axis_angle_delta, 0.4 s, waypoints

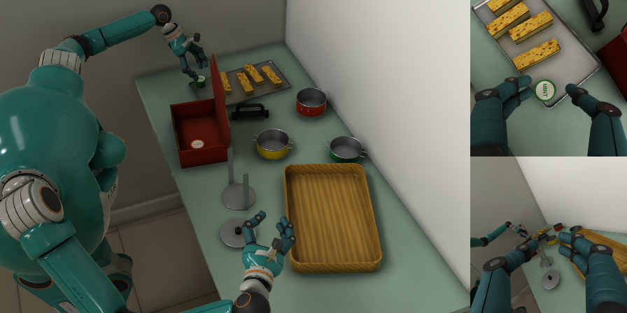R 535 -238 1089, 25 97 -7, 90 -26 -36, 30, tips 0 -24 145, 12 23 147, -12 23 147. L 365 626 857, 47 -16 -87, -35 -94 -2, 51, tips 0 35 146, 12 -34 146, -12 -33 146. Base. Camera 437 -1074 2151, 2 70 -71, 100 -5 -2

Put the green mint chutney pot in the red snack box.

right position: 0.0 0.0 0.0; rotation: -0.73 0.54 -0.43 0.2; gripper: 3.0; thumb: 0.0 0.0 0.1; index: 0.0 0.0 0.0; middle: 0.0 0.0 0.0
left position: 0.0 0.4 -0.5; rotation: 0.55 -0.07 0.84 0.6; gripper: 5.3; thumb: 0.0 0.2 0.0; index: 0.0 0.0 0.0; middle: 0.0 -0.2 0.0
base: -0.1 0.0 0.0
